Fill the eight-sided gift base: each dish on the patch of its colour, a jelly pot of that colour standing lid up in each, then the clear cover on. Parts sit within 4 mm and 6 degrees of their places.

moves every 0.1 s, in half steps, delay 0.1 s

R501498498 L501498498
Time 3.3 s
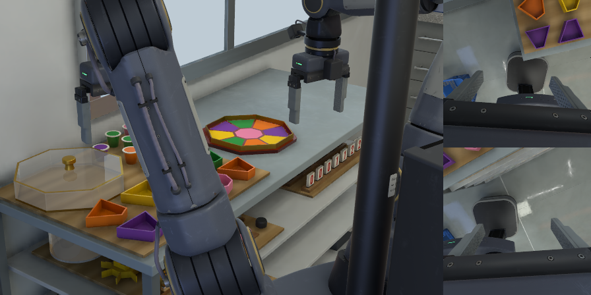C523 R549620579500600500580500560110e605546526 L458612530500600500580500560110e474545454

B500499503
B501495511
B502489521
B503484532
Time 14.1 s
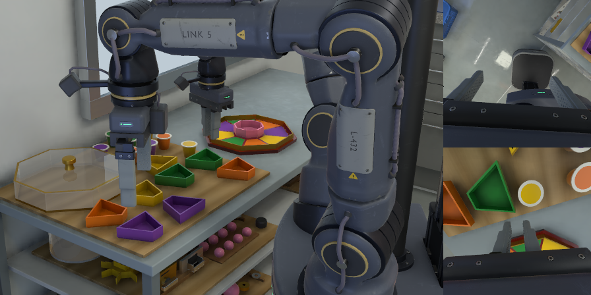C523 R493661648500600501429500571019e544552615 L472612480501600500506500600110e543545449

R466506446497478500500
R483512469498488499500
R494516488500494500500
hold
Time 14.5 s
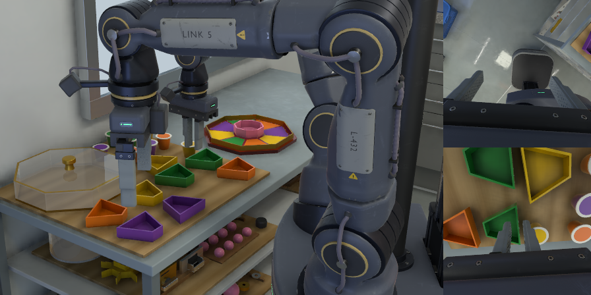C523 R485662636500600500417500556019e540553614 L472612480501600500506500600110e543545449

R503502500
hold
hold
R501504498
R500508500
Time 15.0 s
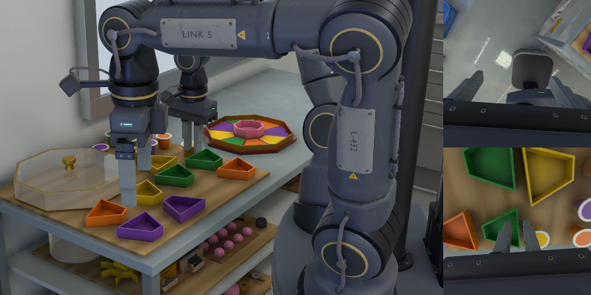C523 R484664635500600500417500556019e539553614 L472612480501600500506500600110e543545449

R502516501
R503520500
R503516500
R503510500500500500481
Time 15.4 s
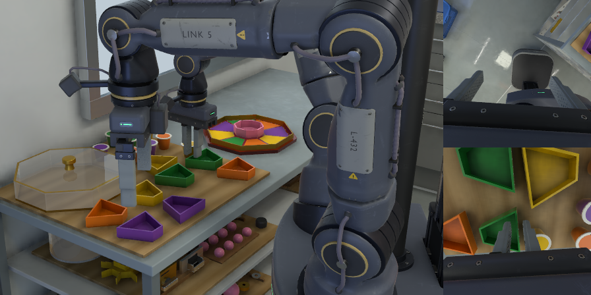C523 R484667635500600500417500556019e537554615 L472612480501600500506500600110e543545449

R501504498
hold
hold
R501496498
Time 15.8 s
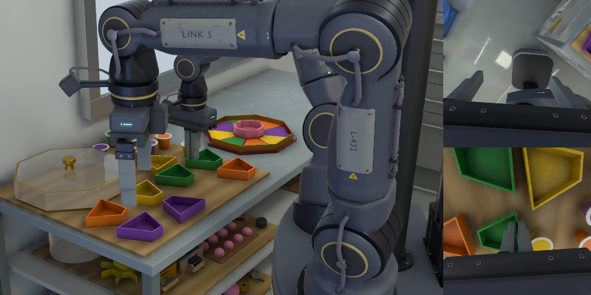C523 R484669635500600500417500556002e536555616 L472612480501600500506500600110e543545449

R501484498
R502468501
R506450512500504500500
R512440527500510500500
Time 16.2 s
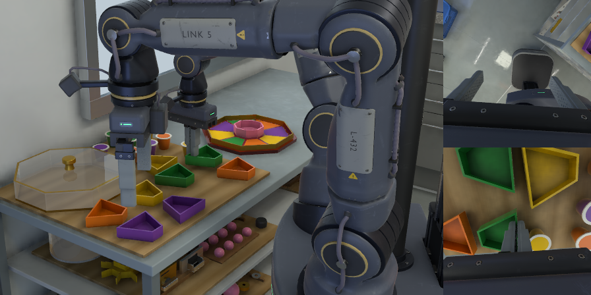C523 R484666636500600500417500556002e538554615 L472612480501600500506500600110e543545449

R522456557500518500500
R532480587500526500500
R540496609500532500500
R545500622500536500500
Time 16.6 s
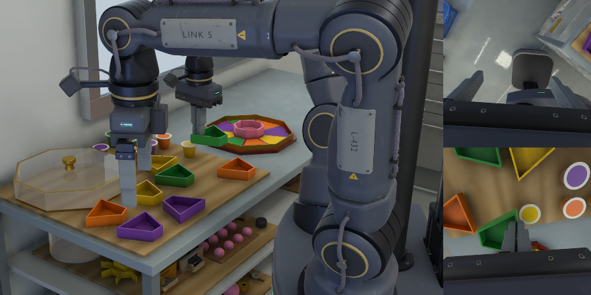C523 R488657647500600500425500566002e543552615 L472612480501600500506500600110e543545449

R546498624500536500500
R545498622502536501500
R546498624502538501500
R546500624500538500500
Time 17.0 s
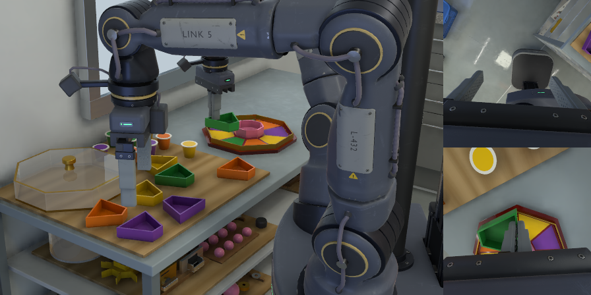C523 R498657675500600500446500584002e540558622 L472612480501600500506500600110e543545449

R544500620501536498500
R542500616503534500500
R537504596502528501500
R528510572502522501500
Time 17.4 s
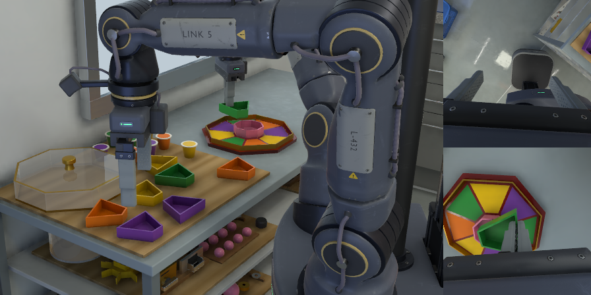C523 R507657701500600499471501596002e536570635 L472612481501600500506500600110e543545449

R515516539
R506518515503504500500
R502510501
hold
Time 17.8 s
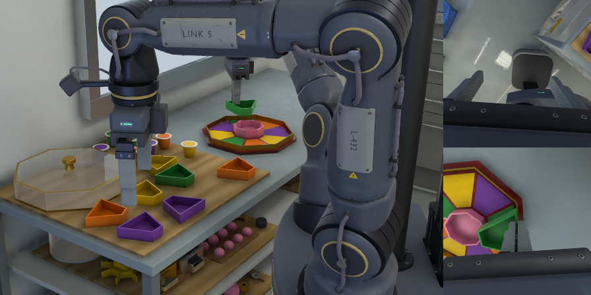C523 R511660712500600500481500598002e535579641 L472612481501600500506500600110e543545449

R501498498500500500500
hold
hold
hold
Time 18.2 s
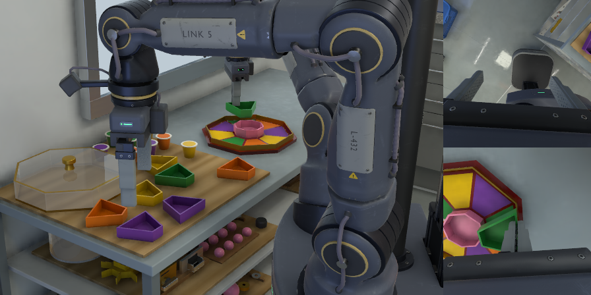C523 R511661712500600500481500598002e535579641 L472612481501600500506500600110e543545449

hold
R501496496
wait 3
R501500498
R501504498
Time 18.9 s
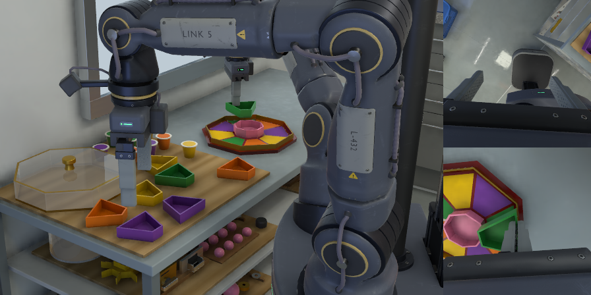C523 R511661712500600500481500598002e535579641 L472612480501600500506500600110e543545449

R502508497499502502500
R501508496
R501508496500500500500
R502508494
